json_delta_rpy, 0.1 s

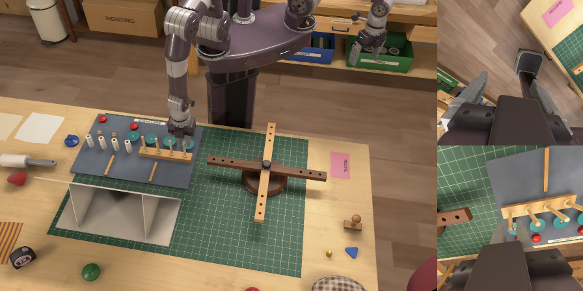R 228 -390 116, 0 1 -100, -57 -82 0, 27. L 285 344 313, 0 0 -100, 0 -100 0, 94. Base. Camera 1168 -665 1311, -57 25 -78, 42 91 -1

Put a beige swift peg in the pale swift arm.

{"right": {"position": {"x": 0.5, "y": -0.2, "z": -9.4}}}
